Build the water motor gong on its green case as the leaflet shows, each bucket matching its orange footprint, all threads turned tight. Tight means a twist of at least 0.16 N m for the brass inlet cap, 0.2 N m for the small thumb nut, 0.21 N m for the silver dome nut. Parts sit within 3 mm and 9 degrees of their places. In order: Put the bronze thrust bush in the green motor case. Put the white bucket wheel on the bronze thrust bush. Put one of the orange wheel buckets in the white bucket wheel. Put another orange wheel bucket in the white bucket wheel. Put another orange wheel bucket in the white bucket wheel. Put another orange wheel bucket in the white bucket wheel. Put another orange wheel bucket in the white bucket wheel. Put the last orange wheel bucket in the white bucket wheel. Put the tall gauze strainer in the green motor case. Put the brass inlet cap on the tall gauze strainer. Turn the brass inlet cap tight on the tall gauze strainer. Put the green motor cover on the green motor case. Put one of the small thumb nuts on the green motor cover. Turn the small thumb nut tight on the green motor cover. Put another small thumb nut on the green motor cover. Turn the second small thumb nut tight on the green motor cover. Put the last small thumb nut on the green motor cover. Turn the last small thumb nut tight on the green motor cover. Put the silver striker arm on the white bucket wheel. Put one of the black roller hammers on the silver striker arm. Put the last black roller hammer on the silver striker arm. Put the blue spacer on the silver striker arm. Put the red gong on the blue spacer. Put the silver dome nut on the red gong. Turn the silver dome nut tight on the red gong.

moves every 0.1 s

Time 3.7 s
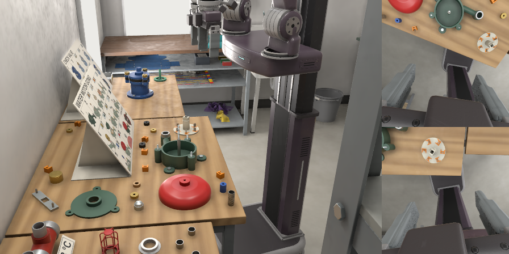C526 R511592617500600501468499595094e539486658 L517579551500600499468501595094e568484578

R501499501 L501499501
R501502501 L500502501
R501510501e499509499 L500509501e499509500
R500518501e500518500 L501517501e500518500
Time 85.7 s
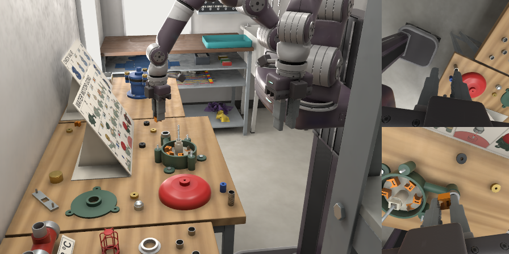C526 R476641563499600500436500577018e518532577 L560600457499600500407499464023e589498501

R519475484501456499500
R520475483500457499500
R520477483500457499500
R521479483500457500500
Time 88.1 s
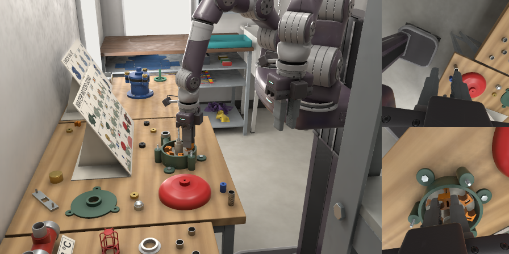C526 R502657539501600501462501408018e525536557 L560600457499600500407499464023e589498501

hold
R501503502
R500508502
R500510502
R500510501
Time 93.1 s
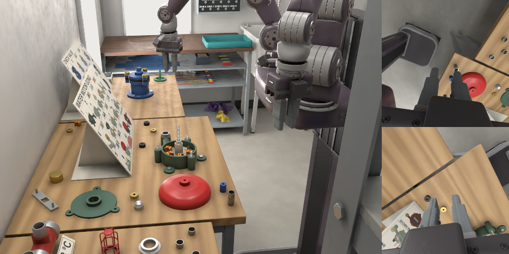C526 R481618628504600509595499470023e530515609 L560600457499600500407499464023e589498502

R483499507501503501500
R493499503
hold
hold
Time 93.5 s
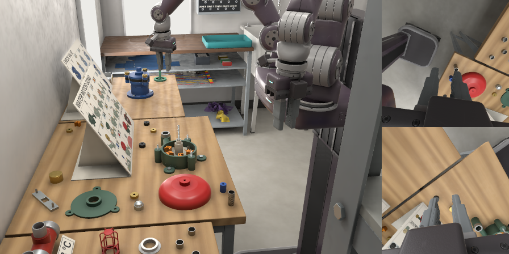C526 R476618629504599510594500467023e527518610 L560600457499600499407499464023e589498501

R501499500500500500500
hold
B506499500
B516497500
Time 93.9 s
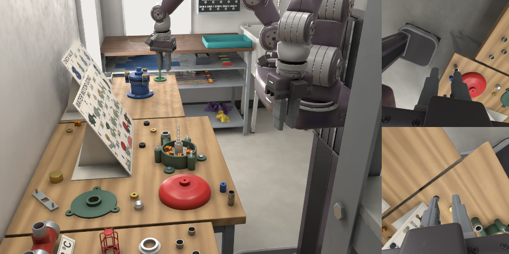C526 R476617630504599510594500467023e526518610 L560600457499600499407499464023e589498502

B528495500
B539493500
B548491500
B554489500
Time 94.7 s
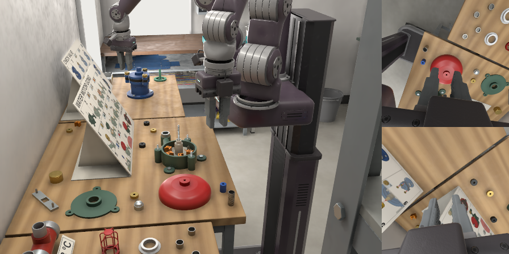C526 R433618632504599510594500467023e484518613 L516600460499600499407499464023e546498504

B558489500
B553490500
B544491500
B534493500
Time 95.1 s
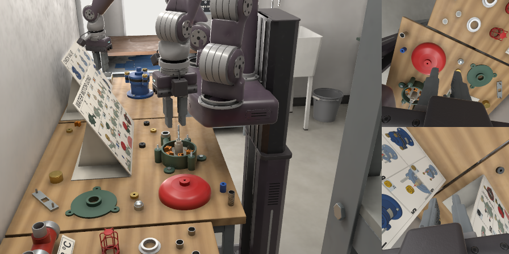C526 R409618634504599510594499467023e461518614 L492600461499600499407499464023e523498506

B523496500
R505497499 B513498500
hold
hold
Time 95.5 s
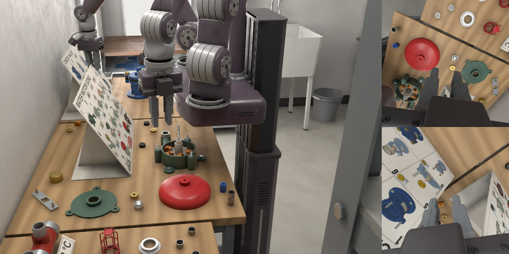C526 R403618634504599510594499467023e454517615 L486600462499600499407499464023e516498506

hold
hold
hold
hold
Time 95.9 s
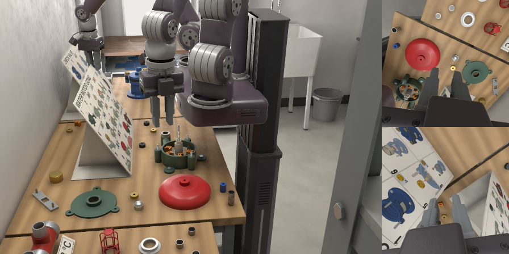C526 R403618634504599510594500467023e454518615 L487600462499600499407499464023e516498506

hold
hold
R501499499500500500508
R496500494
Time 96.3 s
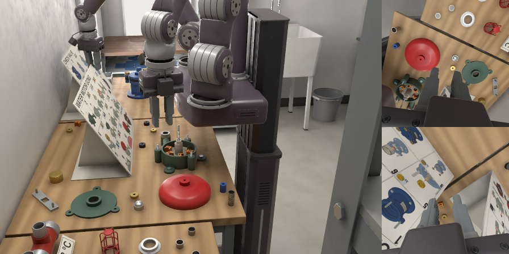C526 R403618634504599510594499467031e454518615 L487600461499600499407499464023e516498506

R490502488
R486504483
R484506480
R482509478
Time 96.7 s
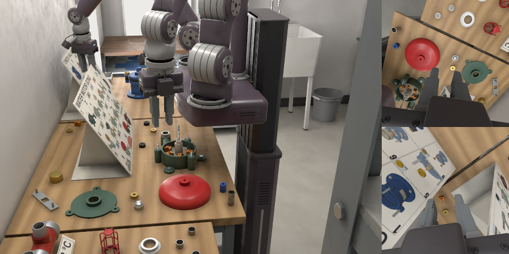C526 R397620627504599510594499467031e450521612 L487600461499600499407499464023e516498506

R482511477
R483516478
R485521479
R488527482
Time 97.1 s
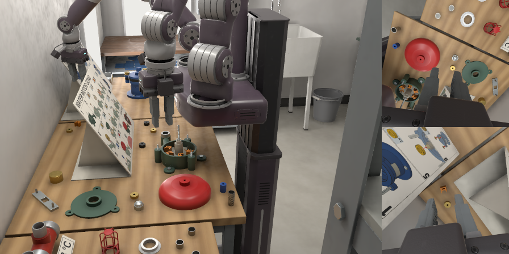C526 R390627618505599510594499467031e443528607 L487600461499600499407499464023e516498506

R491531485
R495534488
R497536490
R498537493
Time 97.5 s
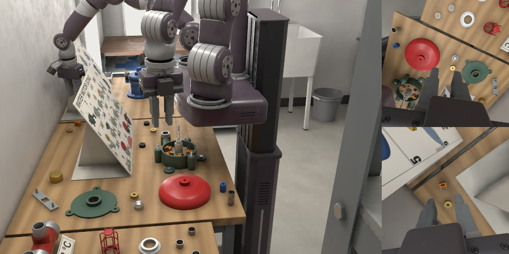C526 R387641612505599510594499467031e436538604 L487600461499600499407499464023e516498506

R499536496
R499532499
R499528501
R499521502
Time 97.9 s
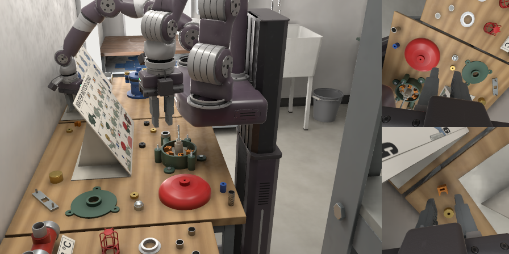C526 R386656611505599510594499467031e432549604 L487600461499600500407499464023e516498506

R498513503
R500506502
hold
hold
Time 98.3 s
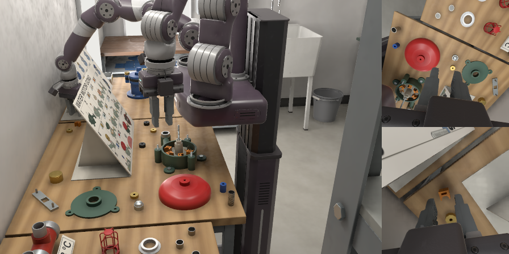C526 R385660612504599510594499467031e431552604 L487600461499600499407499464023e516498506

hold
hold
R500505501500497500500
R499512501499495500500
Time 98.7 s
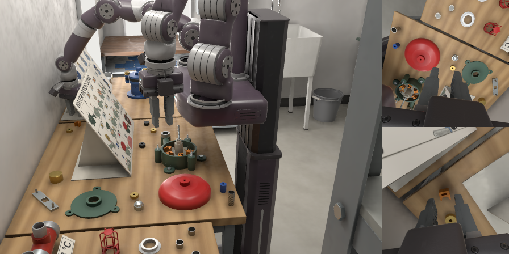C526 R385661612504599510595499470031e431553604 L487600461499600500407499464023e516498506

R500518501499495500500
R500519501500497500500
R501517500500498500500
R501512500
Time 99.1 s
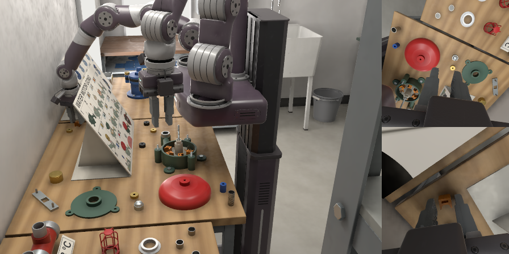C526 R385669612504599509597498474031e429560605 L487600461499600500407499464023e516498506

R501506500
hold
hold
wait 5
R501499499500500500469
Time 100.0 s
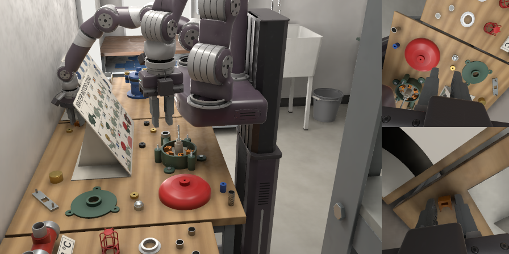C526 R385670612504599509597499474031e429561605 L487600461499600500407499464023e516498506

hold
R501499500
hold
R501494499
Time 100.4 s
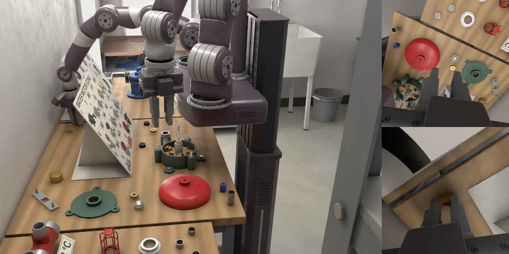C526 R385670612504599509597499474019e429561605 L487600461499600500407499464023e516498506

R502485497
R504475496
R504468496
R503462497500500500500
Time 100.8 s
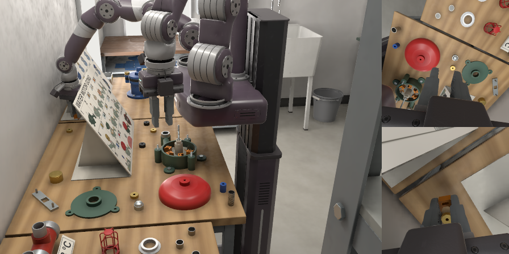C526 R386659610503600509597499474019e431553604 L487600461499600499407499464023e516498506

R503459500
R504458504
R505457508
R506456512
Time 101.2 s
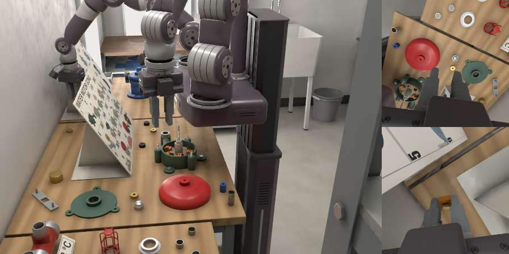C526 R387641612503600509597500474019e436539604 L487600461499600500407499464023e516498506

R507458515
R509461518
R512466520
R515471522
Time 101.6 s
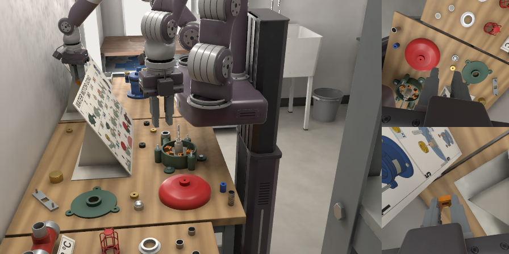C526 R391625620503600509597499474019e443528608 L487600461499600500407499464023e516498506

R518476522
R520481521
R520487518
R517492514
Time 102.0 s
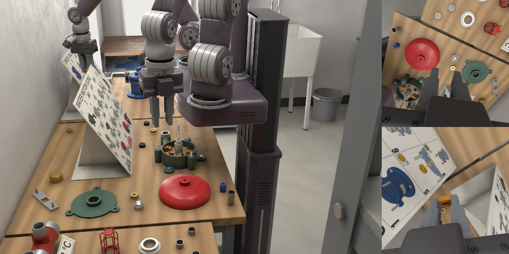C526 R399619628503600509597499474019e451520612 L487600461499600500407499464023e516498506

R513495510
R508497507
hold
hold
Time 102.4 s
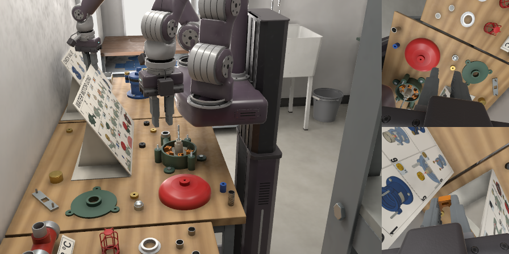C526 R401618631504600509597499474019e453519613 L487600462499600499407499464023e516498506

hold
B496499500
B486497500
B471494500
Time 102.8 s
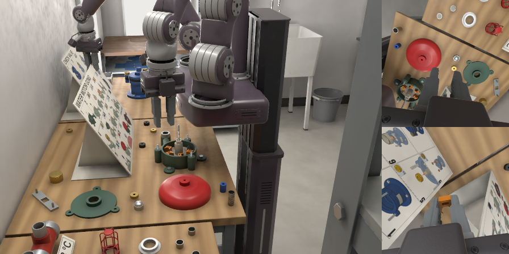C526 R404618631504599509597498474019e455519614 L489601462500600500407500464023e519498507

B457492501
B448490501
B443489501
B444489500
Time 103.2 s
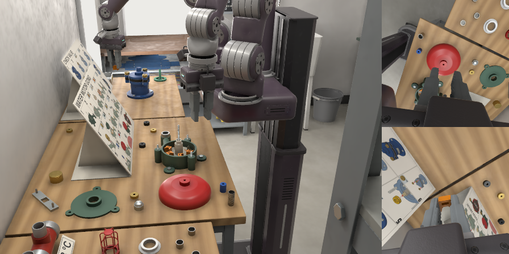C526 R428617639503600509597499474019e476518621 L514600470499600499407499463023e539498514

B451490500
B462492500
B475495501
hold
